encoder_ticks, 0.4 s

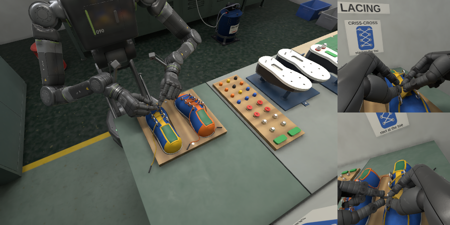R joints 35 23 -43 113 15 -49 89, 522 29 99, 24 83 -50, 97 -21 11, 0, tips 15 38 125, 16 54 126, 7 45 65, -10 41 59, -21 41 53. L joints 29 40 -42 117 1 -25 76, 520 59 105, 47 -68 -56, -77 -1 -63, 0, tips 15 -37 125, 17 -53 126, 6 -44 68, -10 -41 60, -21 -40 54. Torso joints 239. Base. Camera 927 -89 604, -56 24 -80, 45 89 -4
2444,2310,1555,3338,2223,1487,3065,0,15,38,125,16,54,126,7,45,65,-10,41,59,-21,41,53,2375,2499,1571,3383,2055,1762,2915,0,15,-37,125,17,-53,126,6,-44,68,-10,-41,60,-21,-40,54,239,0,0,2048

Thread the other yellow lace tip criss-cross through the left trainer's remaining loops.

2464,2313,1540,3347,2206,1452,3060,0,16,45,122,17,47,123,7,45,65,-10,41,59,-21,41,52,2337,2508,1610,3423,2025,1721,2917,5,15,-31,125,16,-61,126,6,-44,69,-10,-41,61,-21,-40,54,238,0,0,2048
